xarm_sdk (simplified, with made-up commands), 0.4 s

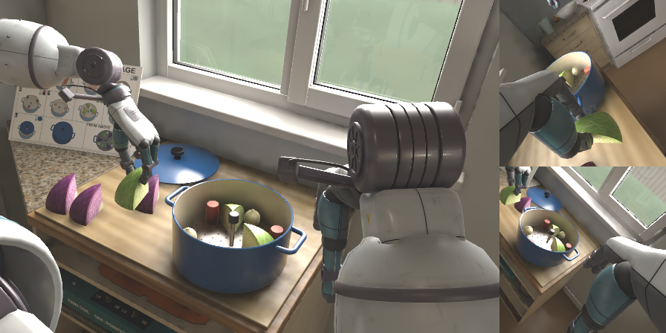R 450 -452 295, 0 0 -100, 92 39 0, 119, tips 21 -14 152, 30 130 154, 6 130 154. L 616 48 167, 0 0 -100, 1 100 0, 10, tips 21 -36 153, 23 -77 155, 9 -56 78. Base. Camera -23 -551 672, 79 39 -48, 48 -87 9
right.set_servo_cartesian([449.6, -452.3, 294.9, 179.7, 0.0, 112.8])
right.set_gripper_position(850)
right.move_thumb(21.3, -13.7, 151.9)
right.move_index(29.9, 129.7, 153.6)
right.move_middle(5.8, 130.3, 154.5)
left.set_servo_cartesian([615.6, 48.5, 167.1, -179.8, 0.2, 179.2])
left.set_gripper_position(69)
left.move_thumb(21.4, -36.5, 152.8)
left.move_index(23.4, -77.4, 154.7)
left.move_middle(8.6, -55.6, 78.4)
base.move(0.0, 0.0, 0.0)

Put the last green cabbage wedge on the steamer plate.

right.set_servo_cartesian([450.1, -452.7, 295.2, 179.7, 0.0, 112.8])
right.move_thumb(21.2, -13.5, 151.9)
right.move_index(30.0, 129.5, 153.6)
right.move_middle(5.7, 130.2, 154.5)
left.set_servo_cartesian([611.2, -45.0, 231.3, -179.9, 0.1, 166.9])
left.set_gripper_position(0)
left.move_thumb(22.8, -50.9, 148.9)
left.move_index(25.5, -63.1, 150.4)
left.move_middle(8.6, -55.6, 78.3)
base.move(0.0, -0.1, 0.0)
